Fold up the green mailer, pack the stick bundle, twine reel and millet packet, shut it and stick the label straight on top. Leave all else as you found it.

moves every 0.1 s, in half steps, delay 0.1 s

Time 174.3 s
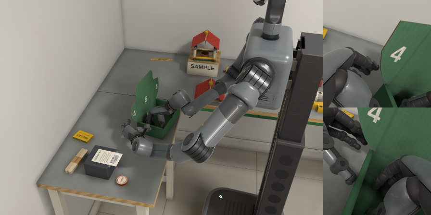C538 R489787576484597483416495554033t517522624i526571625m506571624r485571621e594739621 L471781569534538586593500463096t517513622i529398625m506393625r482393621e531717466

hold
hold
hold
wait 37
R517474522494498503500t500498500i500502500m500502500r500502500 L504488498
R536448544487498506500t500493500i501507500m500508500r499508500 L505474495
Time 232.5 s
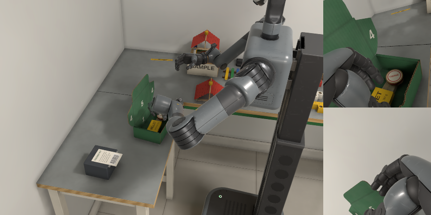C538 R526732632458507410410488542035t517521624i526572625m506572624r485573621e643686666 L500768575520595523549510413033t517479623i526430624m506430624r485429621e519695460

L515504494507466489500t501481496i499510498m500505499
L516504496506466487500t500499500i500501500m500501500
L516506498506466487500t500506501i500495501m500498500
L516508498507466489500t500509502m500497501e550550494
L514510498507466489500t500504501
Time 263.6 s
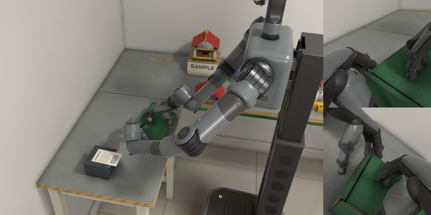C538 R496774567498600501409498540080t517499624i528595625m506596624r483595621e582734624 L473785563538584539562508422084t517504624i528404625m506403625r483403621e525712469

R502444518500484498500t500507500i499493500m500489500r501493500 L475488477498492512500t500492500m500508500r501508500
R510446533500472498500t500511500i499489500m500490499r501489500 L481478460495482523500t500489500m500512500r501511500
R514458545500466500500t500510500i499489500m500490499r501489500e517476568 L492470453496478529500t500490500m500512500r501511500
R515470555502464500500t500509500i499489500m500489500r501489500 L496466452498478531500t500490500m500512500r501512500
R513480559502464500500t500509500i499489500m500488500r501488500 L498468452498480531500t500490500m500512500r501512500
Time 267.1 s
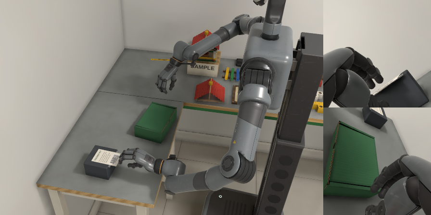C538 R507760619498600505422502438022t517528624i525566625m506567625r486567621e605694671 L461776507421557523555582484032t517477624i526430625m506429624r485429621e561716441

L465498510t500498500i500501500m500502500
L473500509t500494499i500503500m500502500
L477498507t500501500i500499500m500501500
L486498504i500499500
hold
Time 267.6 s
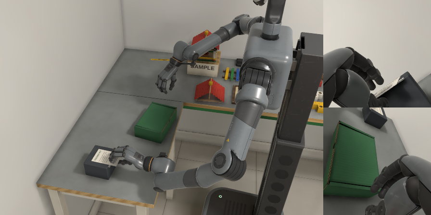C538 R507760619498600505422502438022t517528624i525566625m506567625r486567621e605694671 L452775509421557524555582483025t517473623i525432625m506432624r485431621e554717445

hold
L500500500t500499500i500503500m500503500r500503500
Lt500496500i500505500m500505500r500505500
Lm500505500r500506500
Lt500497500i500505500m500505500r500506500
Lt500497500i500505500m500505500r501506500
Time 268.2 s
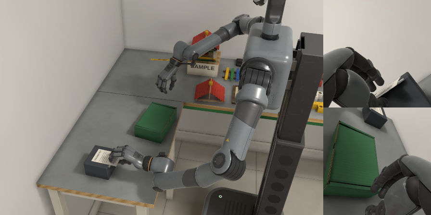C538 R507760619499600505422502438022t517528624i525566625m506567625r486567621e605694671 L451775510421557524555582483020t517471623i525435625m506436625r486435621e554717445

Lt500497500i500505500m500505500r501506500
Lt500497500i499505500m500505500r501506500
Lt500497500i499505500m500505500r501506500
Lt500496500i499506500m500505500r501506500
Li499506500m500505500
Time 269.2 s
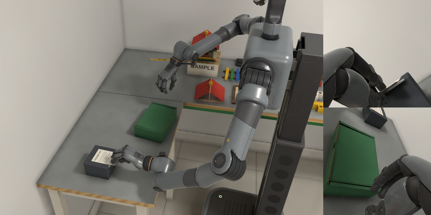C538 R507760619498600505422502438022t517528624i525566625m506567625r486567621e605694671 L452775510421557523555582483002t517464624i524446625m506446625r487448622e554717445

Lt503476490i499517493m500509496
Lr500505498
L500500500t503478491
L498490500
L494478501
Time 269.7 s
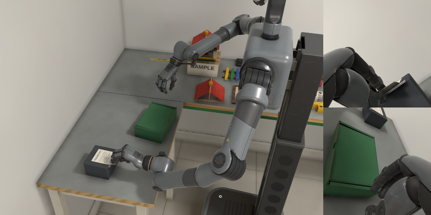C538 R507760619498600505422502438022t517528624i525566625m506567625r486567621e605694671 L451774510421557523554582483000t517462623i524449625m506449624r487450621e554717445

L492466501
L486452504
L481444506
L473440507
L469442510
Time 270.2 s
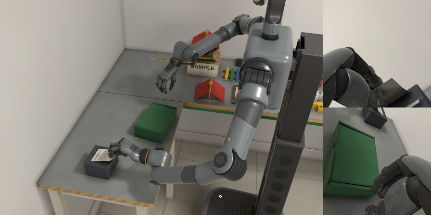C538 R507760619499600505422502438022t517528624i525566625m506567625r486567621e605694671 L447763511422558523555582483000t516460622i524450625m506449624r487454619e553713442

L467442510
L471444508
L481446506
L490454503
L496472500
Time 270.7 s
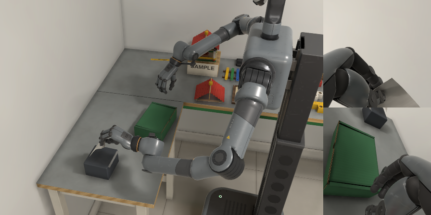C538 R506760619499600505422502438022t517528624i525566625m506567625r486567621e605694671 L440749513422558523555582483000t516460622i524450625m506449624r488454619e551711441

L500490500
hold
hold
hold
hold
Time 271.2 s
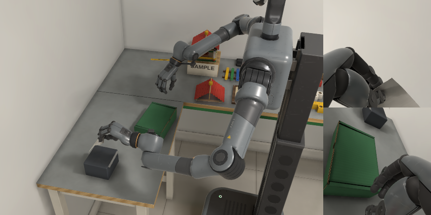C538 R506760619499600505422502438022t517528624i525566625m506567625r486567621e605694671 L440746513422557523555582483000t516460622i524450625m506449624r488454619e551710441

hold
L500502500
hold
hold
hold
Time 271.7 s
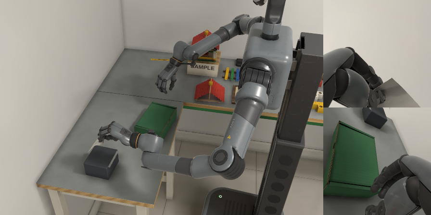C538 R506760619499600505422502438022t517528624i525566625m506567625r486567621e605694671 L440746513422557523555582483000t516460622i524450625m506449624r488454619e551710441

L528500535502502500500
L555502570
R500500500 L567502586500502502500
L565500587500504504500e515538524
L565504585e511536527
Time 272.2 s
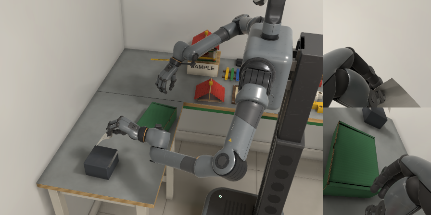C538 R506760619499600505422502438022t517528624i525566625m506567625r486567621e605694671 L449746525422557525554582483000t516460622i524450625m506449624r488454619e555716444

L563506583500504502500
L561506583500504502500
L563504585502504502500
L563504585502504502500
L563506585500504502500
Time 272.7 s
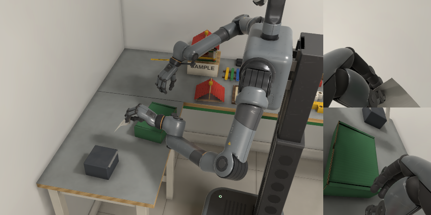C538 R506760619499600505422502438022t517528624i525566625m506567625r486567621e605694671 L466747548421555528552583482000t516460622i524450625m506449624r488454619e559727453

L563508585500504502500
L561510585500504500500e509530553
L561512583500504500500
L561516583500504502500
L556528580502504502500
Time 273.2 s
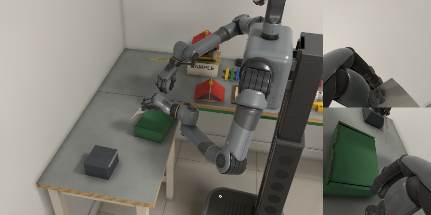C538 R506760619499600505422502438022t517528624i525566625m506567625r486567621e605694671 L483750571422554530551584481000t516460622i524450625m506449624r488454619e562736468

L549538570
L531534542500502500500
R498502496 L514524512
R483514476502498500500 L511524495500502500500
R466528454 L523530487
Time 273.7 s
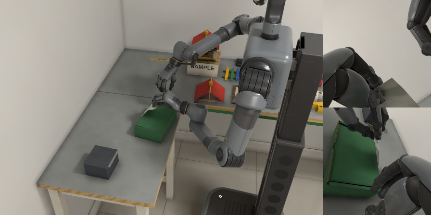C538 R506760619499600505422502438022t517528624i525566625m506567625r486567621e605695671 L494757585421553532549585480000t516460622i524450625m506449624r488454619e564740479

R459534443500498502500 L527536487
R461532446500496502500 L527538489
R478520466 L525538489
R493506489 L519532492
L512520497
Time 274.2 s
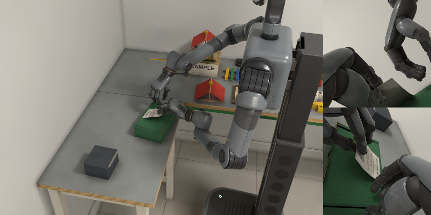C538 R497767607498600506423502436022t517528624i525566625m506567625r486567621e594705664 L500766582422553533549585480000t516460622i524450625m506449624r488454619e566740477

hold
hold
hold
hold
hold
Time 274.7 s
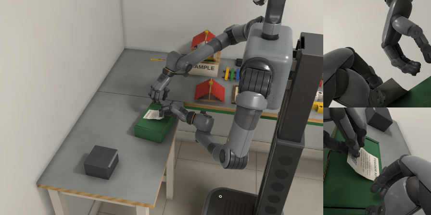C538 R497767607498600505423502436022t517528624i525566625m506567625r486567621e594705664 L502769582422553533549585480000t516460622i524450625m506449624r488454619e566741477

hold
R502498502
hold
R500500500
hold
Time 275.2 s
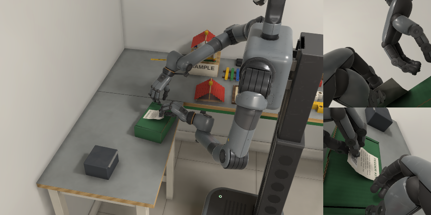C538 R498767607498600505423502436022t517528624i525566625m506567625r486567621e594705664 L502769582422553533549585480000t516460622i524450625m506449624r488454619e566741477

Lt504481492i499516493
R492500487 L498500500500498500500
R476500467 L496500500500496500500
R464502454 L494502503500496496500
R461502448 L494506503497498492500
R464508450 L494508503495500489500
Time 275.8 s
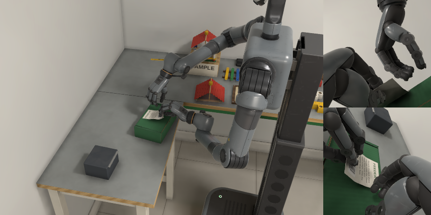C538 R493768601498600505423502436022t517528624i525566625m506567625r486567621e589708661 L501769582422554531550584481000t517461622i524450625m506449624r488454619e567741478

R466518454 L494508501494500487500
R476522467 L496504502497500490500
R490520483
R498518496 L500500500500500498500
R500518502500502500500
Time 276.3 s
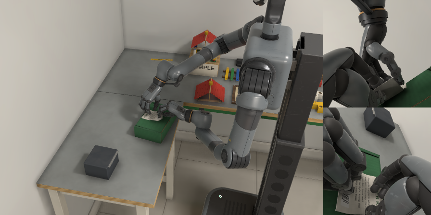C538 R486772591498600505423502436022t517528624i525566625m506567625r486567621e580713653 L500771583426561529557579478000t517461622i524450625m506449624r488454619e569741479

R502514502
Rt500499500 L500500500
hold
hold
hold
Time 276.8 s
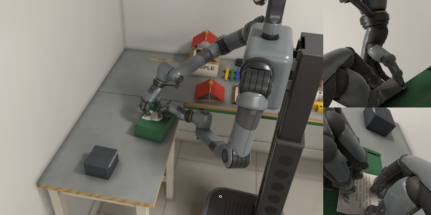C538 R486773591498600506423502437022t517528623i525566624m506567625r486567621e580714652 L500771583427562529558579478000t517461622i524450625m506449624r488454619e569741479

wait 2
Rt501499501 Lt503485494i499512494m500506497
Lt501495498i500504498m500502499
Ri500501501 Lt500501500i500499500m500499500r500499500
R502512502 Lt500501500i500499500m500499500r500498500
Rt501498500 Lt500502500i500498500m500498500r500497500
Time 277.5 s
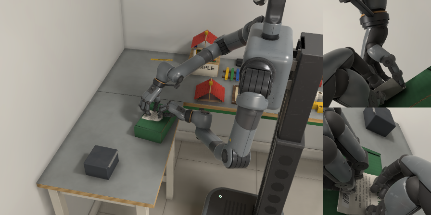C538 R486773591498600506423502437022t517528624i525566625m506567625r486567621e580714652 L500771583427562529558579478000t517462622i524449625m506448625r487454619e569741479

Lt500502500i500497500m500497500r500497500
Ri500502500 Lt500505500i501493500m500492500r499492501
Lt500509500i501489500m500490500r499486501
Lt500510500
Ri500503501 Lt501508500r499492501
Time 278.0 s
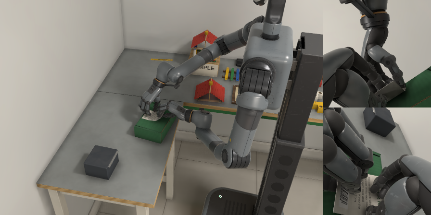C538 R486773591498600505423501436023t517527623i525565624m506567625r486567621e580714652 L500771583427562529558579478012t516469623i525442624m506440624r487444620e569741479

L500500500500500498500t501505500
L496500500495500489500
L492500503489500475500r500499500
Ri500504501 L492500503488500469500t500500501
L492502503488500469500t500499501
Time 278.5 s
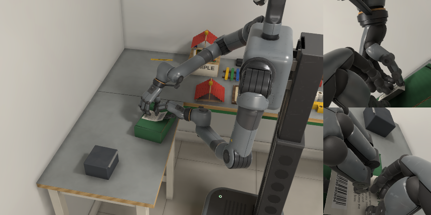C538 R486773591497600505423501436023t517527624i525565625m506567625r486567621e580714652 L499771583433569526565572475025t517477623i525436625m506436624r486436621e571742479

Rt499500500 L492502503488500471500t500498501
Rt499501500i500504501 L492502503491498473500t500497500
L492502503491498473500
L492504503488500471500t500497500e495504523
Re498496502 L494504501489500475500e486502518
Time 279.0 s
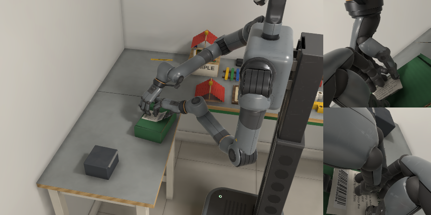C538 R486773591497600505423501437023t517527624i525566625m506567625r486567621e580714652 L499773583454587518581549470023t517475624i525436625m506436624r486436621e576743485

Ri500505501 L498502500491500477500t500498500e477500509
L502502500491500477500t500497500e466498504
L502504498491500479500
L509502495494500487500
L519500492497500492500
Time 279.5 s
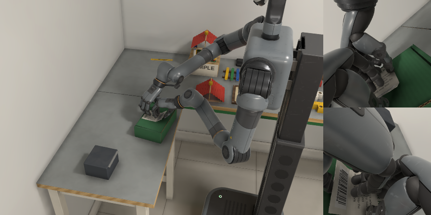C538 R486773591497600505423501436022t517527624i525566624m506567625r486567621e580713653 L499774583474596510590528466019t517471624i525436625m506436624r486436621e570743488

L529500488
L531500486500500502500t500496500i500502500m500503500r500502500e533500486
L530500484506504513500t500494500i500505500m500505500r500505500e540498469
L530502482511506525500t500494500m500505500e538492449
Ri500505501 L532504480516508528500t500495500i500505500m500505500r500505500
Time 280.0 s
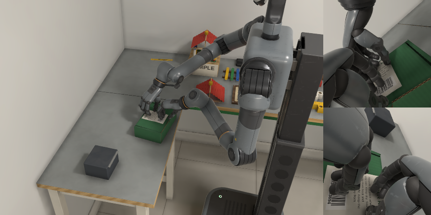C538 R486773591497600505423501436022t517527624i525566624m506567625r486567621e580713653 L507773580474596511589529465013t517468624i525438625m506439625r486438621e577743484

L532508482516508530500t500495499i500502500m500501500r500504500
L530512482516508530500t501488496i499506498m500503499
Ri500506501 L530516482516510530500t500499500i500501500m500501500
L526522485514510531500
L522530485514510531500
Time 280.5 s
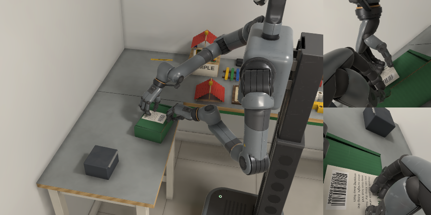C538 R486773591497600505423501436023t517527624i525566624m506567625r486567621e580713653 L514775575450582526575557465000t517458622i524445624m506444624r487444621e584739469

Rm500499499 L515534490516510530500
L505536493516508530500t500501500
L492534499516508530500
L484528502514510529500
Ri500505502m500501501 L486516504510506517500
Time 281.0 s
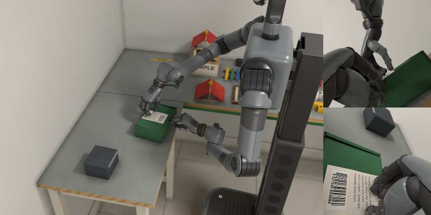C538 R486773591497600505423501436022t517527624i525566624m506566624r486567621e580713653 L517782573431560541552580470002t517462624i524443625m506444625r487444621e573737466

hold
hold
Ri501506502
hold
Ri501506501
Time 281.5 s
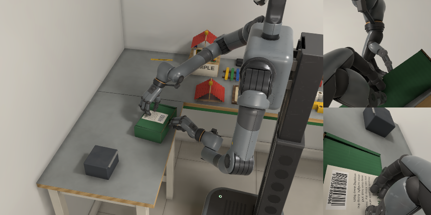C538 R486773591497600505423501436022t517527624i525566625m506567625r486567621e580713653 L515784574428552545544585472002t517462624i524443625m506444625r487444621e569738468

L496502500
hold
Ri501507501
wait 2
R502510500 L492500501
R504508498 L486500504
R505506495 L485500506
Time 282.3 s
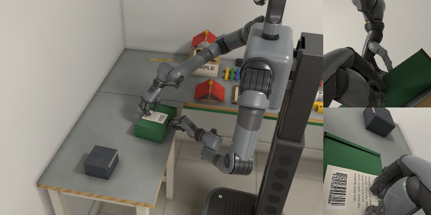C538 R486773591497600505423501436023t517527624i525566625m506567625r486567621e580713653 L515784574428553545545585472002t517462624i524443625m506444625r487444621e569738468

R507506493 L487500506
R521506487
R534506482 L494502501
R542506479i500501500
R544506478 Lr500499500
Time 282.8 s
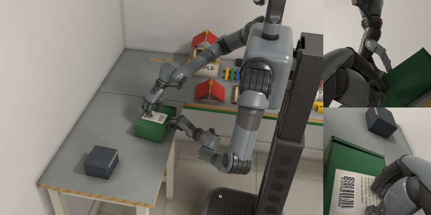C538 R490773589497600505423501437025t517527624i526571625m506567625r486567621e582714653 L513784575428552545544585472002t517462624i524443625m506445624r487444621e568738469

R542506479i500498500
R540504479i500497500 L496502500
R536502481505500491500i500497500 Lm500498501
R530500484510500485500i500497500
R524500485514498482500
